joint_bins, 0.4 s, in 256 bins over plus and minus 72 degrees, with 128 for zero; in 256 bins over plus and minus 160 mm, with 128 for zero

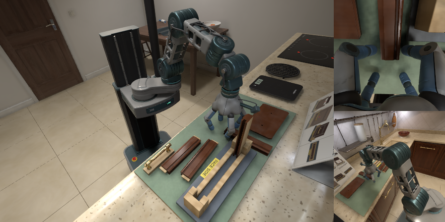R joints -59 59 22 92 0 66 119, 551 145 981, -1 0 -100, -48 -88 0, 78, tips 0 -49 158, 48 0 157, 0 48 157, -48 0 158. Torso joints 587. Base. Camera 899 -276 1500, -70 34 -63, 50 86 -9

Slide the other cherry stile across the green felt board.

128 128 128 129 128 127 128 125 128 128 128 128 128 128 128 128 128 128 128 128 128 128 128 128
